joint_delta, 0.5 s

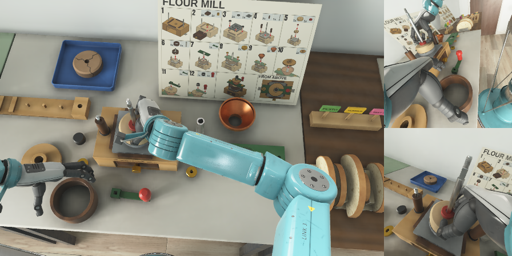R joints 59 23 -79 102 26 -62 92, 479 36 124, -1 47 -88, 100 1 -1, 31, tips 16 16 107, 16 80 107, 7 44 73. L joints 41 70 -73 120 91 -35 -10, 299 184 77, -32 -28 -91, -65 76 0, 96, tips 16 25 115, 21 -117 116, 4 -119 117. Torso joints 408. Base. Camera 119 -123 918, 42 1 -91, 6 -100 2

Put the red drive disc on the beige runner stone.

R513505509516518481494499t500500500i500497500m500500500 L468468489443510523440500t500500501i500500501m500502502
